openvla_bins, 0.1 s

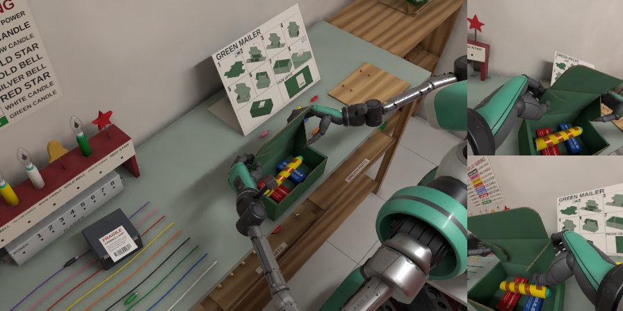R 197 -67 1354, -71 69 14, -65 -72 23, 62, tips 15 8 124, 21 85 125, 4 85 125, -12 86 121, -28 88 109. L 67 24 1255, 49 -27 83, 74 64 -22, 0, tips 16 -48 120, 21 -62 124, 4 -63 123, -12 -64 120, -27 -65 109. Base. Camera 1142, 0 -64 -76

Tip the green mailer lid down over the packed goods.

130 131 128 136 122 133 163 128 128 128 128 128 128 128 128 128 128 128 128 128 128 128 131 131 127 135 121 133 0 128 128 128 128 129 128 128 129 127 128 128 128 128 128 128 128 128 128
